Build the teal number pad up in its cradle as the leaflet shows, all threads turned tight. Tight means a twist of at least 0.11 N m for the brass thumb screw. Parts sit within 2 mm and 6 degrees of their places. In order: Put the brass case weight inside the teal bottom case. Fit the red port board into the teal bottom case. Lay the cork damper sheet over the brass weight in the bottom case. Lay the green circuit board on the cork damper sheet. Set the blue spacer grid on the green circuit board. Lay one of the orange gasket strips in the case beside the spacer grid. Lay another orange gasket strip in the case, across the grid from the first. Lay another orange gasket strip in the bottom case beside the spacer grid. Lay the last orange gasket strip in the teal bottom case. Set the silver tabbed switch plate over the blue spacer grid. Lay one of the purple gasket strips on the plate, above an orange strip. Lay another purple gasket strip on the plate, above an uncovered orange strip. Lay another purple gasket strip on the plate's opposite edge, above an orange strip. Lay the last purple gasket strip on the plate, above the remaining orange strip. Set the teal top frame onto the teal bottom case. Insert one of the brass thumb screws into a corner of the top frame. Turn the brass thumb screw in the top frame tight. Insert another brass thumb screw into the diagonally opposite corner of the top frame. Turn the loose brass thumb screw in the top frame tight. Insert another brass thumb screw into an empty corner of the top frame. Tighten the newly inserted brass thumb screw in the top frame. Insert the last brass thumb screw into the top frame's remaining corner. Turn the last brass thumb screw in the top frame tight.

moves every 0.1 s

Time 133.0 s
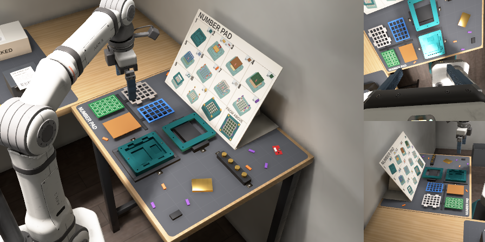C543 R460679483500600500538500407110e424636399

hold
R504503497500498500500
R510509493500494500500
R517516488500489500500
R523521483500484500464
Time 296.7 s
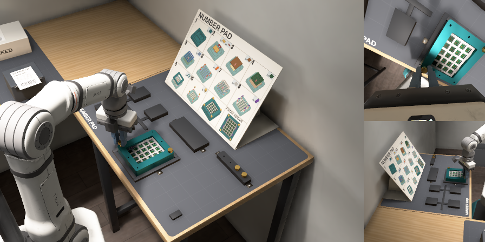C543 R451730477500600500593500464014e423636396

hold
R500501500
R500502500
R500502500
R500502500
R500502500
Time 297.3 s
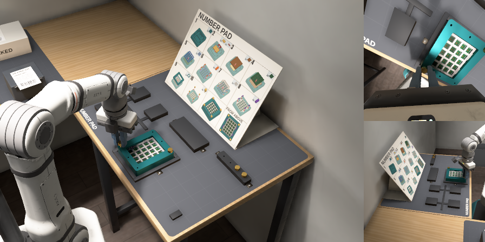C543 R451731477500600500593500464014e423636397

R500502500
R500502500
R500502500
R500502500
R500502500
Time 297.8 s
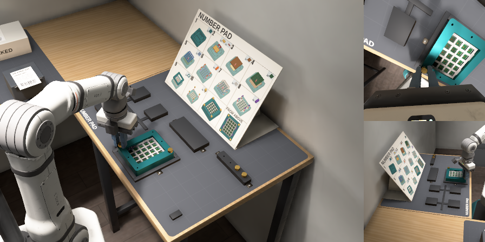C543 R451733477500600500593500464014e423636397

R500502500
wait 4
R500502501
R501502501
R501502500
R501502499
hold
R500502499
R499502499
hold
R499502500
hold
R498502501
hold
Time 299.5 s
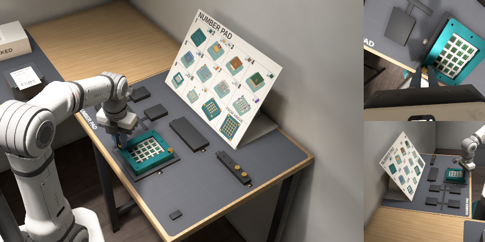C543 R451733477500600500593500464014e423636397

R499502502
R500502502
hold
R500502503
R502502502
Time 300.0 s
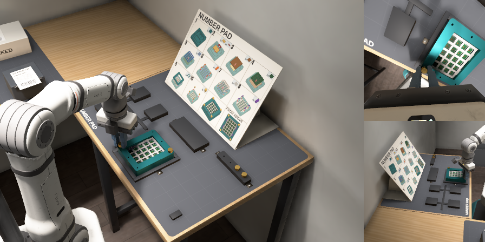C543 R451733477500600499593500464014e423636398

hold
R502502501
R502502500501500500500
R501502499
R500502499
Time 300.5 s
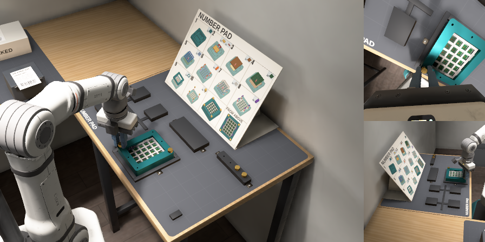C543 R451733477499600500593501464014e423636397

R499502498
hold
R498502499
hold
R499502498
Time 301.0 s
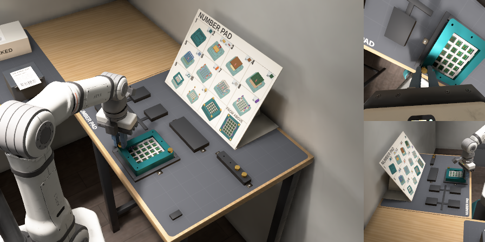C543 R451733477500600500593500464014e423636397

R499502497
R498502497
R497502496
hold
R500500500500500500500
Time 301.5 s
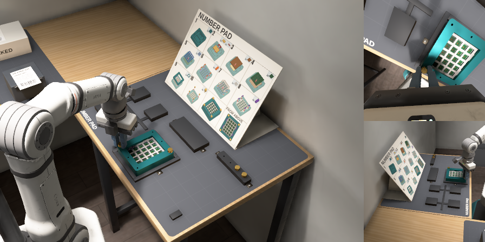C543 R451733477500600501593500464014e423636396

hold
hold
hold
hold
R500500500500523500500
R500500500500546500500
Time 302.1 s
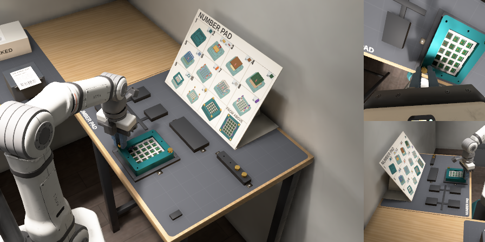C543 R451733477500600501583500445014e423636396

R500500500500556500500
R500500500500557501500
R500500500500557501500
R500500500500557500500
R500500500500557500500
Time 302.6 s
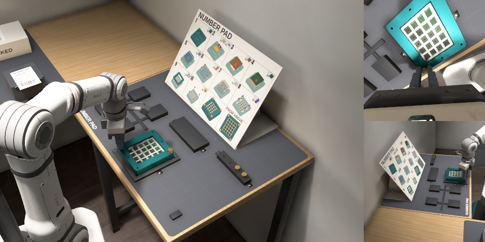C543 R451733477500600501495501400014e423636397

R500500499500557500500
R500500499500557500500
R500500499500557500500
R500500499500557500500
R500500499500557500500
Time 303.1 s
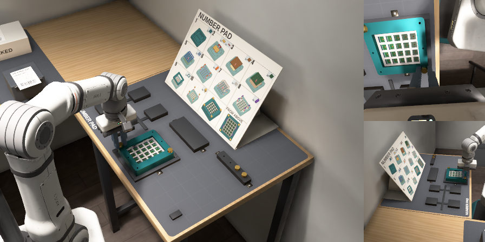C543 R451733477500600501412501453014e423636397

R500500499500558500500
R500500499500554500510
R500500499500534500507
R500500499500513500500
hold
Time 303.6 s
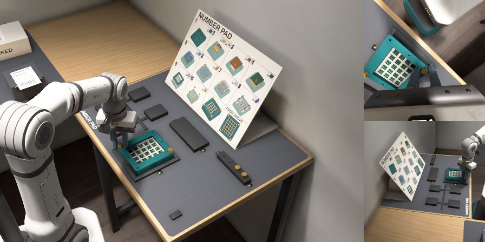C543 R451733477500600501401500513021e423636397

R500499500500496500500
R500500500500477500500
R500500500500456500500
R500500500500444500500
R500500500500442500500
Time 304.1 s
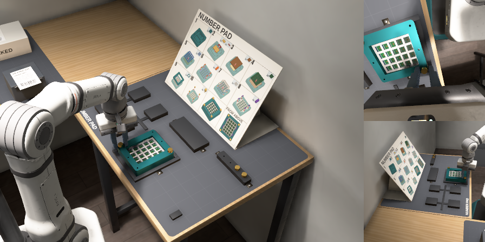C543 R451733477500600501408500461021e423636397

R500500500500442500500
R500500500500443500500
R500500500500443500500
R500500500500442500500
R500500500500442500500
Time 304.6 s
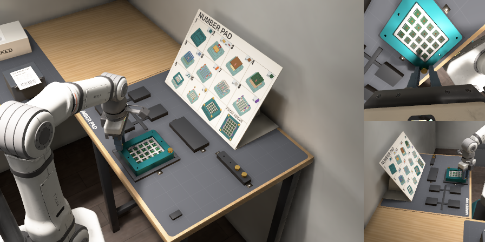C543 R451733477500600501487501401021e423636397

R500499500500442500500
R500499500500442500500
R500500500500443500500
R500500500500443499500
R500500500500442499500
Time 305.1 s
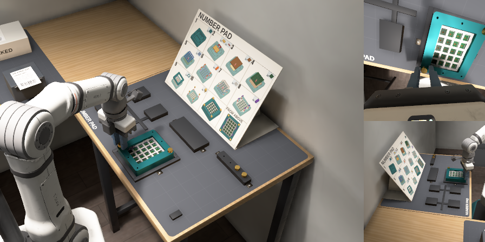C543 R451733477500600501585500448021e423636396

R499500500500442500500
R500500500500442500500
R500500500500443500500
R500500500500443499500
R500500500500442499500
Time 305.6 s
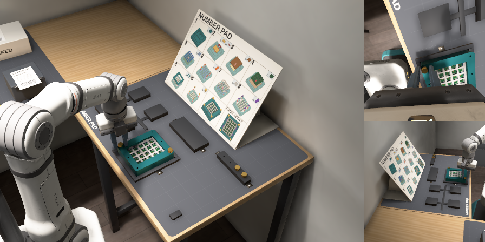C543 R451733477500600501588499548021e423636396

R500500500500442500500
R500500500499442500500
R500500500500442500500
R500499500500442500500
R500499500500443499500
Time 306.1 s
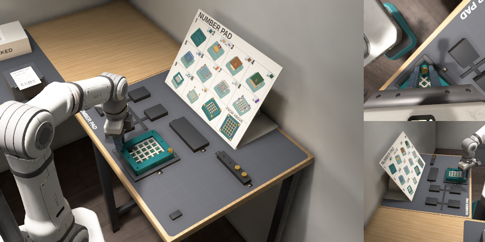C543 R451732477500600501502499600021e423636397

R500500500500443499500
R500500500500442500500
R500500500500442500500
R500500500500446500500
R500500500500466500500
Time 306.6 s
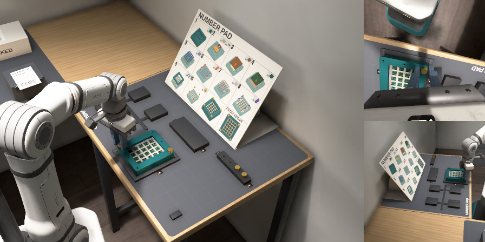C543 R451733477500600501417500556021e423636397

R500500500500487500500
hold
R500499500500500500486
hold
R500500500
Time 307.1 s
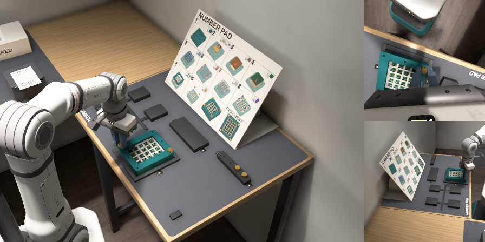C543 R451732477500600501415500552015e423636397

hold
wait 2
R500500500500524500500
R500500500500547500500
R500500500500557500500
R500500500501557500500
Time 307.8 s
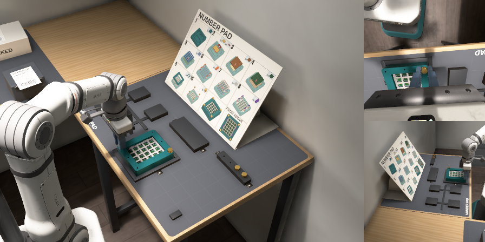C543 R451732477500600500453500588014e423636397

R500500500501557500500
R500500500500558501500
R500500499500558501500
R500500499500558500500
R500500499500557500500
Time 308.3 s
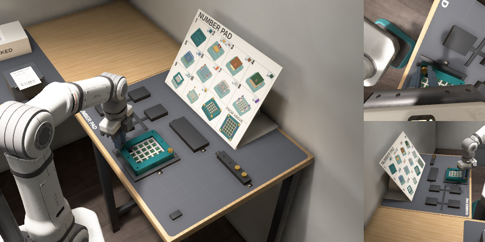C543 R451733477500600501544499590014e423636396

R500500499500557500500
R500500499500558500500
R500500499500558501500
R500500499500558501500
R500500499500558501500
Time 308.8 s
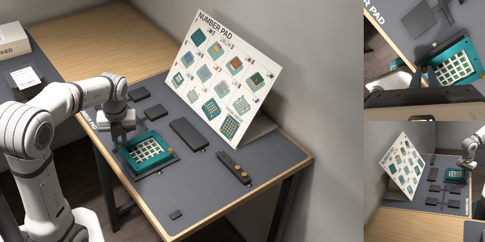C543 R451733477500600501600500496014e423636396

R500500499499557501500
R499500499499557501500
R499500499500558500500
R499500499500558500500
R499500499500558501500
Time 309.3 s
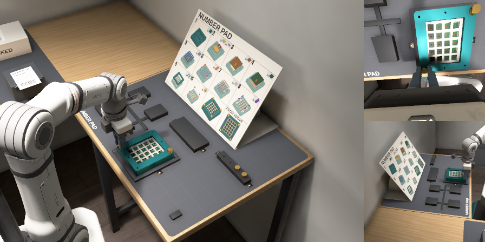C543 R451733477501600501547500412014e423636396

R499500499500558501500
R499500499500558501500
R499500499500557501500
R499500499500557500500
R499500500500558500500
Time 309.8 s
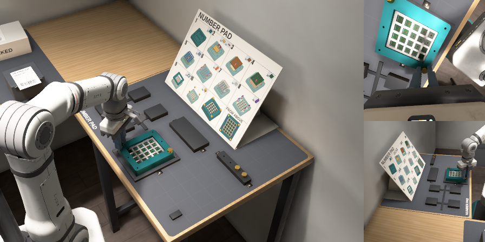C543 R451733477500600501447501415014e423636397

R499500500500558500500
R499500500501558500500
R499500500501558500500
R499500500500554500510
R499500500500534500507
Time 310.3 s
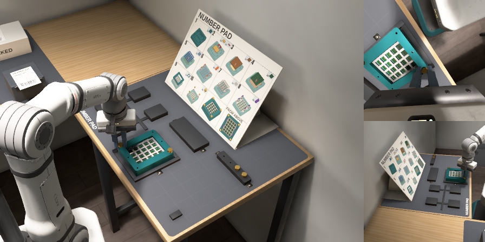C543 R451733477500600501400500502014e423636397

R499500500500513500500
R500500500
R501500500500496500500
R500500500500476500500
R500500500500455500500
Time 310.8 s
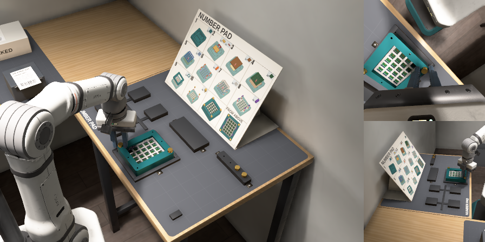C543 R451733477500600501400500500021e423636397

R500500500500445500500
R500500500500443500500
R500500500500442500500
R500500500500442500500
R500500500500443500500
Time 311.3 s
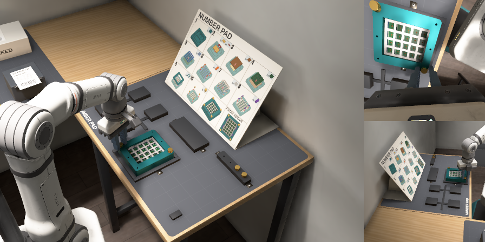C543 R451733477500600501448501414021e423636397

R500500500500443500500
R500500500500442500500
R500499500500442500500
R500499500500442499500
R500500500500442499500
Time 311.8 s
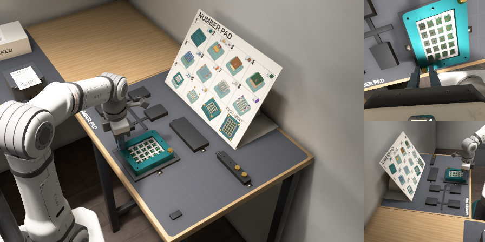C543 R451733477500600501548501412021e423636396

R500500500500442500500
R500500500499443500500
R500500500500443500500
R500500500500442500500
R500500499500442499500
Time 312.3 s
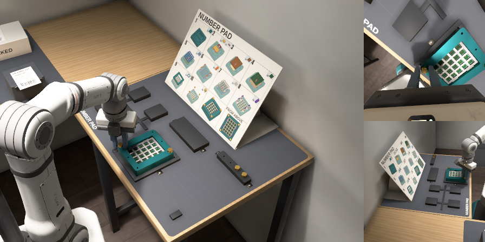C543 R451733477500600501600500498021e423636397

R500500500500442499500
R500500500500443500500
R500500500500443500500
R500500500500442500500
R500499500500442499500
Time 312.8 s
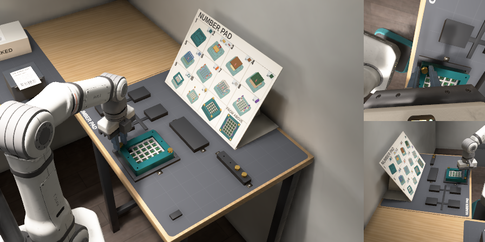C543 R451733477500600501552499586021e423636397

R500500500500442499500
R500500500500442500500
R500500500500443500500
R500500500500443500500
R500499500500442500500
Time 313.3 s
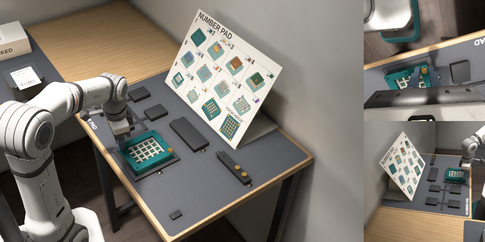C543 R451733477500600501452499588021e423636397

R500500500500446500500
R500500500500466500500
R500500500500487500500
hold
R500500500500500500486
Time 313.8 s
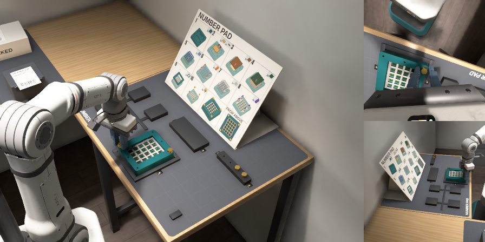C543 R451733477500600501415500552021e423636397

hold
hold
hold
hold
hold
R500499500500523500500
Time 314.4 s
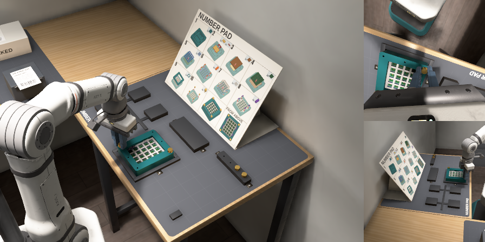C543 R451733477500600501415500552014e423636397

R500499500500547500500
R500499500500557500500
R500499500500557500500
R500499500500557500500
R500499500500558500500
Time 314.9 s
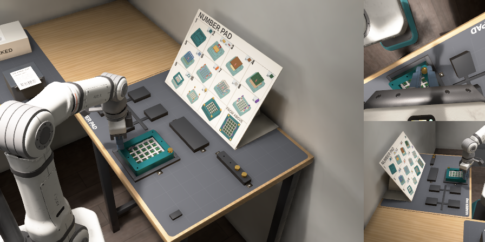C543 R451733477500600501493499600014e423636397

R500499500500558500500
R500499499500558500500
R500499499500558500500
R500499499500558500500
R500499499500557500500
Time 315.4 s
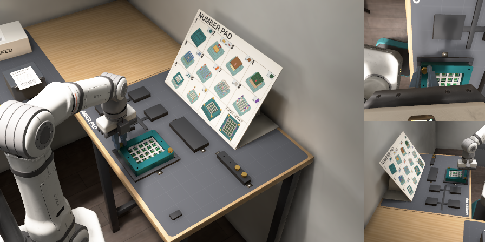C543 R451733477500600501583499556014e423636397

R500499499500557500500
R500499499500558500500
R500499499500558500500
R500499499500558501500
R499499499500558501500
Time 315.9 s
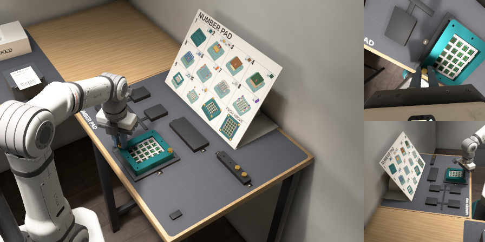C543 R451733477500600501590500456014e423636397

R499499499500558500500
R499499499500557500500
R499500499500557500500
R499500499500558501500
R499500499501558501500
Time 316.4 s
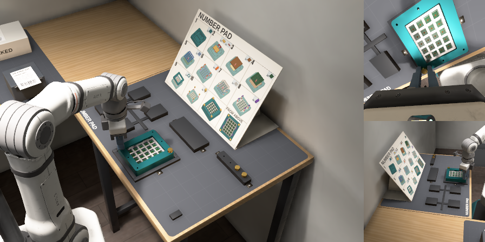C543 R451733477500600501507501400014e423636397

R499500499500558500500
R499500500500558500500
R499500500500558501500
R499500500500557501500
R499500500500557500500
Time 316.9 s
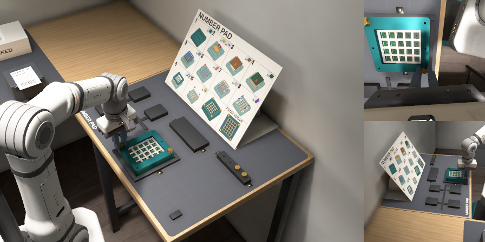C543 R451733477500600501417500444014e423636397

R499500500500558500500
R499500500500554500510
R499500500501535500507
hold
R500499500500502500500
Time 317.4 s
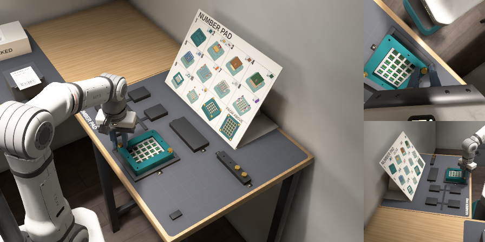C543 R451733477500600501401500513021e423636396

R500500500499496500500
R500500500500477500500
R500500500500455500500
R501499500500444500500
R500500500500443500500
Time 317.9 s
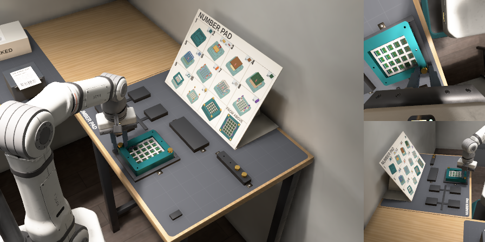C543 R451733477500600501408501461021e423636397

R500500500500443500500
R500500500500442500500
R500500500500442500500
R500500499500442500500
R500500500500442499500
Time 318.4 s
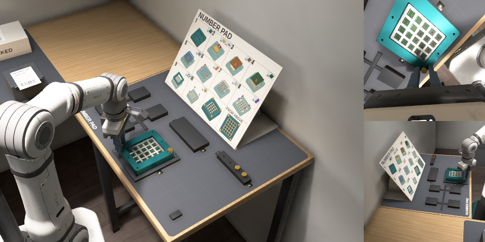C543 R451733477500600501488501401021e423636397

R500500500500443499500
R500500500500443500500
R500499500499442500500
R500500500499442500500
R500500500500442500500
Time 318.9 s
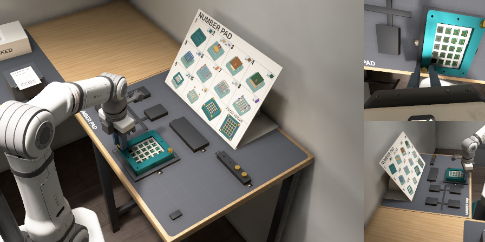C543 R451733477500600500580500440021e423636397

R500500500500443500500
R500499500500443500500
R500500500500442500500
R500500500500442500500
R500500500500443499500
